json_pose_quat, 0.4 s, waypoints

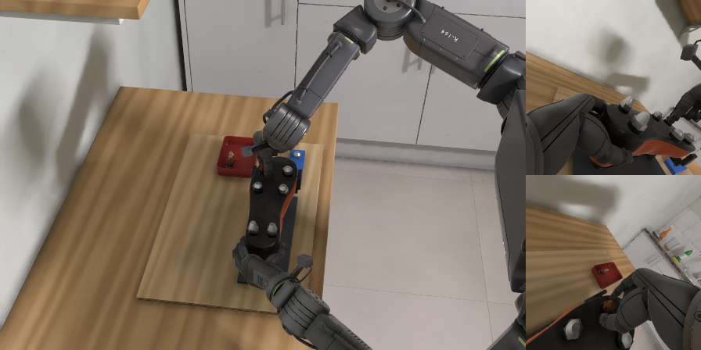R 556 -236 152, -1 1 -100, 45 -89 -1, 15, tips 13 21 104, 13 59 105, 6 37 62, -9 33 56, -18 32 50. L 533 -58 107, -1 -97 -26, -100 1 0, 59, tips 13 -5 105, 17 -77 106, 4 -76 106, -10 -75 102, -23 -73 92. Base. Camera 408 817 1118, 10 -72 -68, -99 -14 0
{"right": {"position": [0.556, -0.236, 0.152], "rotation": [0.006, -0.973, -0.230, 0.002], "gripper": 0.015, "thumb": [0.013, 0.021, 0.104], "index": [0.013, 0.059, 0.105], "middle": [0.006, 0.037, 0.062], "ring": [-0.009, 0.033, 0.056], "little": [-0.018, 0.032, 0.050]}, "left": {"position": [0.533, -0.058, 0.107], "rotation": [0.432, 0.559, -0.562, 0.429], "gripper": 0.059, "thumb": [0.013, -0.005, 0.105], "index": [0.017, -0.077, 0.106], "middle": [0.004, -0.076, 0.106], "ring": [-0.010, -0.075, 0.102], "little": [-0.023, -0.073, 0.092]}, "base": [0.000, 0.000, 0.000]}

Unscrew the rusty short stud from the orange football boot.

{"right": {"position": [0.556, -0.236, 0.154], "rotation": [0.002, -0.986, -0.166, 0.003], "gripper": 0.007, "thumb": [0.013, 0.025, 0.104], "index": [0.013, 0.053, 0.105]}, "left": {"rotation": [0.429, 0.563, -0.564, 0.426], "gripper": 0.044, "thumb": [0.013, -0.036, 0.100], "index": [0.017, -0.062, 0.106], "middle": [0.003, -0.067, 0.105], "ring": [-0.010, -0.070, 0.102], "little": [-0.024, -0.074, 0.092]}, "base": [0.000, 0.000, 0.001]}
